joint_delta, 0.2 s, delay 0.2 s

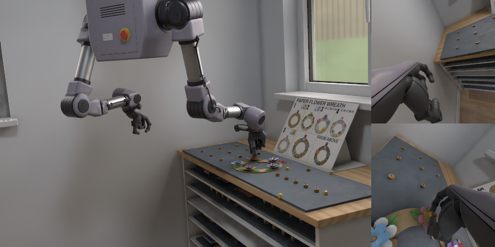R joints 8 -2 76 19 -52 -37, 502 -206 37, 0 0 -100, 88 48 0, 2, tips 15 33 108, 22 56 110, 5 45 63, -12 43 56, -28 40 50. L joints -31 1 125 -5 -57 11, 306 290 148, 0 0 -100, -99 -14 0, 23, tips 15 -20 108, 23 -73 109, 5 -43 74, -11 -40 66, -27 -37 59. Torso joints 654. Base. Camera -1202 -1167 519, 78 61 -16, 61 -79 -7

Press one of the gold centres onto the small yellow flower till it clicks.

R502500490502507496498t504512494i499488493m500500500r500500500l500500500 L500500500500500500499t500500500i500500500m500500500r500500499l500500500 B500500500
